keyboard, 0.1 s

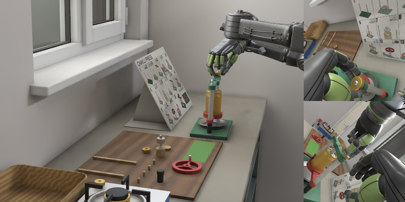R 305 381 2003, -44 80 -41, -36 -58 -73, 30, tips 15 25 124, 21 69 125, 4 70 125, -12 70 122, -28 72 109. L 265 372 1896, -2 100 -1, 85 2 53, 26, tips 15 -24 124, 23 -66 125, 6 -64 126, -10 -40 66, -22 -39 60. Base. Camera 588, 1 25 97, 100 -2 0

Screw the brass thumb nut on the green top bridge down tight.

L> x4 index 0 2 0 middle 0 2 0
